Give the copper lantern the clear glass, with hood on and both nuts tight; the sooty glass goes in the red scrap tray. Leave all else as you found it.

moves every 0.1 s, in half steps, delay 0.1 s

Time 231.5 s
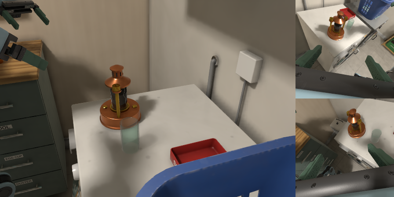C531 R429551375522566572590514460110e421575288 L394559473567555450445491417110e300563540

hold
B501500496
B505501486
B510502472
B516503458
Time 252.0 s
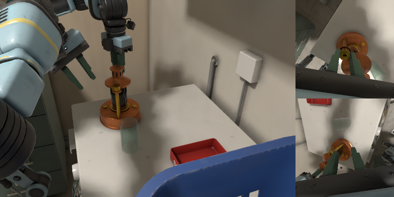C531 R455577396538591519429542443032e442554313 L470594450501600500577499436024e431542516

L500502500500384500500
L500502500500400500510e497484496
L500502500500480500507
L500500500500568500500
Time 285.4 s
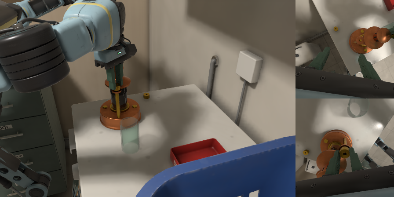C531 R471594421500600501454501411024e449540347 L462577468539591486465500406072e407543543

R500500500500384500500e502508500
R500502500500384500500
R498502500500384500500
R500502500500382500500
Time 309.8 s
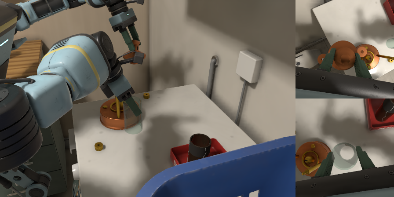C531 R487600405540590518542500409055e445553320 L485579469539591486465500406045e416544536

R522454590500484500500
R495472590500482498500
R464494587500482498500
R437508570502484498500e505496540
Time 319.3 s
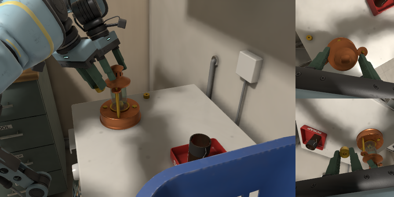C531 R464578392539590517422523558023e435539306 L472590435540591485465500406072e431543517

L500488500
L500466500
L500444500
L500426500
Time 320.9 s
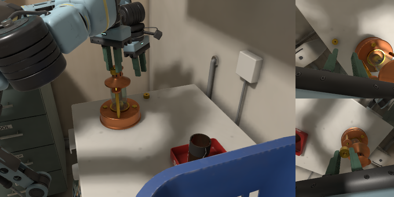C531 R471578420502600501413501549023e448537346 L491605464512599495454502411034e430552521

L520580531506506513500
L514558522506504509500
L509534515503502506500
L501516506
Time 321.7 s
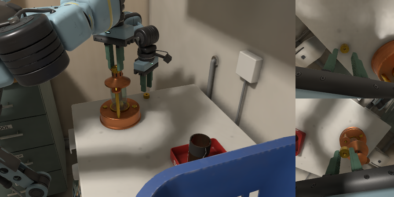C531 R472578421500600500413500549023e448537349 L495624471500600500449500414034e433561516

R494530501500498500500 L498522498
R492546501 L498530500
R496548501 L500528500
R498542500e503516491 L500522500
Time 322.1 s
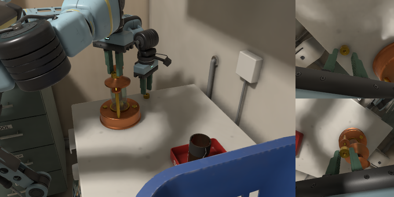C531 R471584421500600500413500549023e449540348 L495628471500600500449500414034e433563516

R500534500e501508494 L500520500
R500526500e501510496 L500514500500500500479
R500518500
R500512500500526500500
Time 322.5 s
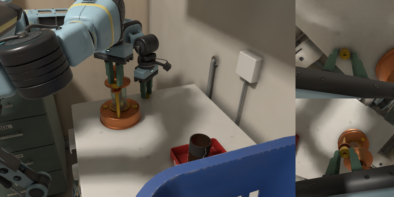C531 R470592422500600500413500549023e449543347 L495632471500600500449500414034e433565516

R498506502502572500500
R498504502500606500500
R498504502500616500500
R498502502500616500500e496482501
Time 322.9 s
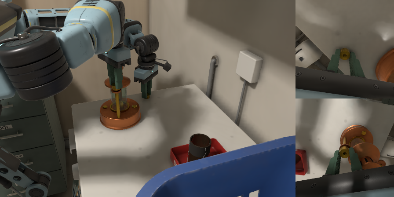C531 R471593421500600500444500583023e449543347 L495632471500600500449500414024e433565516

R498502502500618500500
R498502502500618500500
R498502502500616500500
R498502502502616500500e496484501
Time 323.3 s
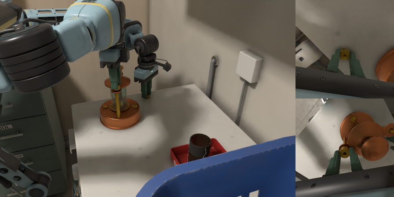C531 R471593421500600500528500596023e449540347 L495632471500600500449500414024e433565516

R498502502502618498500
R498502502500616498500
R498502502500616500500e492478501
R498502500500616500500
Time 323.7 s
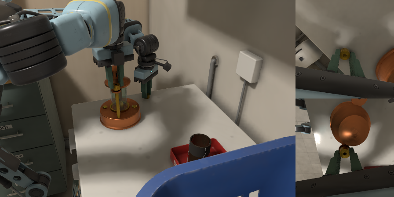C531 R471593421500600500592500539023e448536348 L495632471500600500449500414024e433565516

R498502500500616500500
R498502500500616500500 L500488500
R498502500500616498500e491474506 L500468500
R498502500500616498500 L493444497500494498500
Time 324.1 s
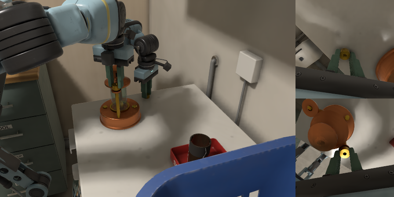C531 R471593421500600501589500454023e446532348 L495631471500600500449500414024e433565516

R498502500500616500500 L481426493499482494500
R498502500500616500500 L466418490497466492500
R498502500500616500500e488472512 L453418486494452489500
R498500500500618500500 L444420481492446487500
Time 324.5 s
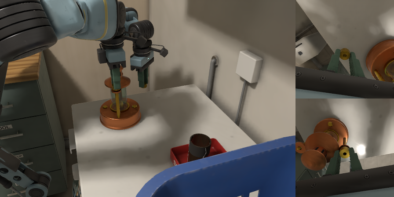C531 R471594421500600501522501402022e444527349 L491616470504600499462501408024e431557521

R498500500500618500500 L442420482490444488500e468458538
R498500500500616500500 L442420482488442488500e467456534
R498500500500614500500 L440422480486442488500
R498500500500616500500e481468520 L433426479484444489500
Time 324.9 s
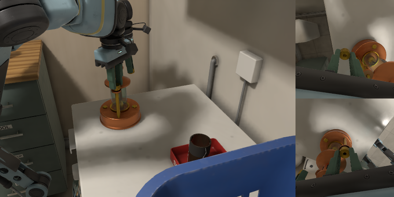C531 R471594421500600501438501421022e441521352 L478599465516599495503495400024e423548529

R498500500500616500500 L427434476482442489500
R498500500500590500500 L423446475480442489500
R500500500500544500500 L418454472478444492500
R500500500500512500500 L414464472476446492500
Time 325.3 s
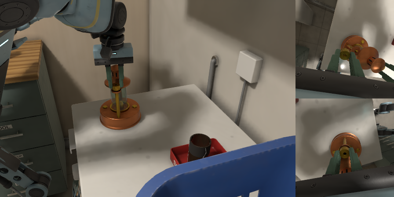C531 R471594421500600501401500489022e437515356 L462585460529595492543480412024e417542535

L412472473476448492500e481470505
L425480477481458495500e486468502
L444486481485470496500
L467492487489480498500
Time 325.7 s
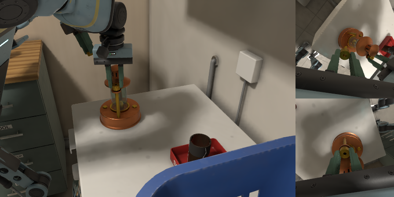C531 R471594421500600501400500495022e437514356 L444578454539592489569463438024e412536536

L487496494
hold
hold
R498500502500450500510
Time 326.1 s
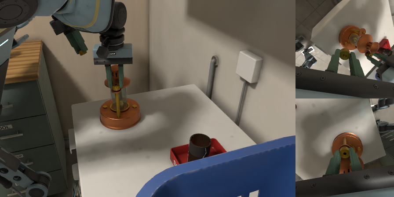C531 R471594421500600501400500495022e437514356 L440577453541591488574460446024e412534536

R498500502500402500509
R500500502500384500500
R502500500500384500500
R500502500500384500500
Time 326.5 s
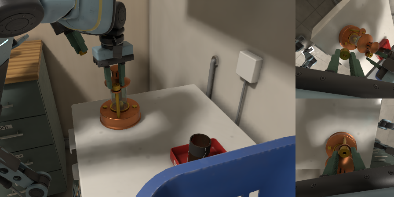C531 R470594422500600501419500441031e440519353 L440577452541591488574460446024e412534536

R500502500500384500500e512524490
R500500500500384500500
R500500502500382500500
R500500500500382500500
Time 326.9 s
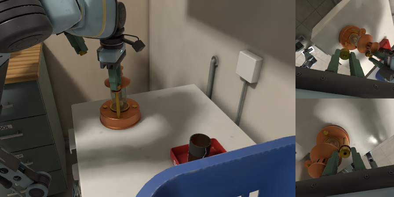C531 R470594422500600501494501400031e443525351 L440577453541591488574460446024e412534536

R500500500500384500500
R500500500500386500500e509522494
R500502500500384500500
R500502500500384500500
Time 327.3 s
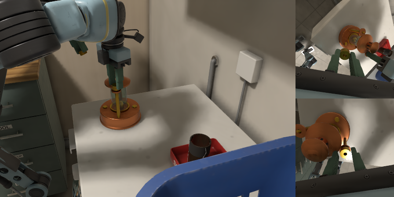C531 R471594422500600501573500432031e446530349 L440577452541591488574460446024e412534536

R498502500498382500500e506518499
R500500500498382500500
R500500500500384502500
R500500500500384502500
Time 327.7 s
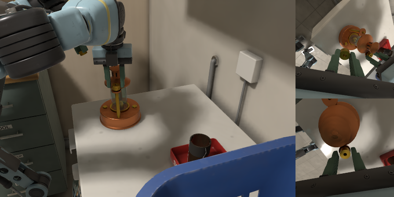C531 R470594422500600500599500513031e447535348 L440577453541591488574460446024e412534536

R500500500500382500500e504512501
R500500502500384500500
R500500500500384500500
R500502500500384500500
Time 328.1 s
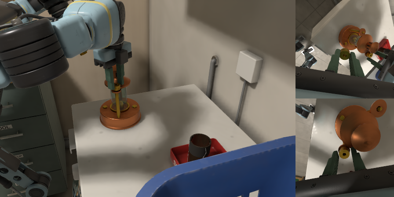C531 R471594422500600501553499585031e448539348 L440577452541591488574460446024e412534536

R500500500500384500500
R500500500498382500500
R500500500498382500500e503510504
R498500500500384502500
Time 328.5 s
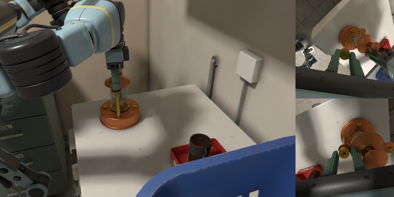C531 R471594422500600501469499595031e449543347 L440577452541591488574460446024e412534536

R498500500500400502482
R500500500500480500500
R500500502500568500500e499488504
R498500502500610500500
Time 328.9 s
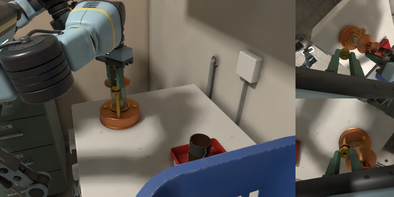C531 R471594421500600501422500563023e450545347 L440577452541591488574460446024e412534536

R498500502500618498500
R498500502500616498500
R499500504500616500500e496480503
R499500504500618500500
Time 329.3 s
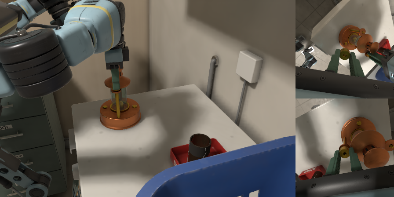C531 R471594421500600500495500600022e449542347 L440577452541591488574460446024e412534536

R499500504502618500500
R499500504502618500500
R499500504500620500500e492476503
R499500504502620498500
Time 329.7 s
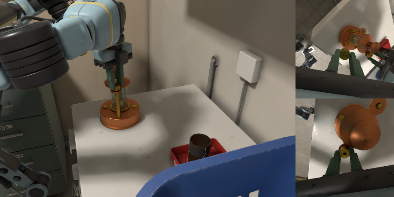C531 R471594421500600500573500568022e448538347 L440577452540591488574460446024e412534536

R499500504500618498500
R499500504500618498500
R499498504502618498500
R499498504502618498500
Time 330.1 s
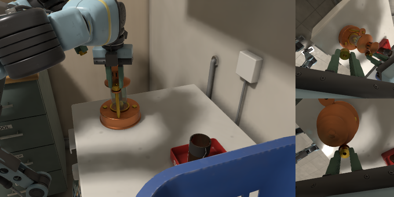C531 R471594421500600500599500486022e447534348 L440577452541591488574460446024e412534536

R501498504502616498500e491472508
R501498504502618498500
R501498504500618498500
R501498504500618498500
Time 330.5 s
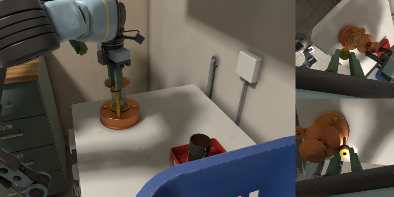C531 R470594421500600501553501415022e445529349 L440577452541591488574460446024e412534536

R501498504500618498500e486470511
R500498502500618498500
R500498502500620498500
R500498502500618498500e482468515
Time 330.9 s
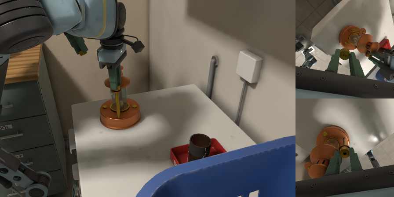C531 R470594421500600500468500405022e443524351 L440577452540591488574460446024e412534536

R500498502500616500500
R500498502500616500500
R500498502500600498510
R500498502500520498509
